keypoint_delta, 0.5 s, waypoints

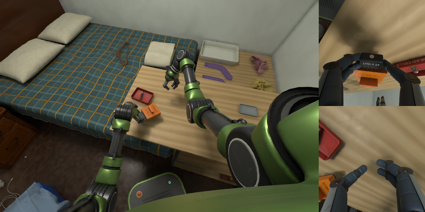R 77 754 614, 0 100 0, 90 0 44, 22, tips 0 -20 145, 12 19 146, -12 19 146. L -118 791 416, 36 92 16, -49 4 87, 43, tips 0 29 144, 12 -31 146, -12 -31 146. Base. Camera 1646, 0 85 53, 100 0 0

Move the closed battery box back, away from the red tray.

R500500500504500502496500498t500501500i500500501m500500500 L666504394479498502489500547t500461480i500535487m500534487 B500500500
